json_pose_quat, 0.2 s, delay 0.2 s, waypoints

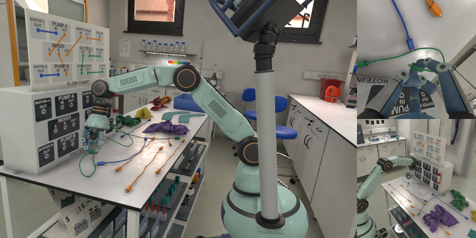R 569 182 64, -2 32 -95, -2 95 32, 19, tips 0 29 102, 12 1 143, -12 -1 143. Base. Camera 10 928 455, 27 -93 -25, -95 -29 8
{"arm": {"position": [0.569, 0.182, 0.064], "rotation": [0.007, 0.010, -0.987, -0.161], "gripper": 0.019, "thumb": [0.000, 0.029, 0.102], "index": [0.012, 0.001, 0.143], "middle": [-0.012, -0.001, 0.143]}, "base": [0.000, 0.000, 0.000]}

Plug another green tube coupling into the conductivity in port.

{"arm": {"position": [0.565, 0.213, 0.061], "rotation": [0.025, 0.129, -0.978, -0.162], "gripper": 0.015, "thumb": [0.000, 0.028, 0.101], "index": [-0.009, -0.003, 0.130], "middle": [0.009, -0.002, 0.131]}}
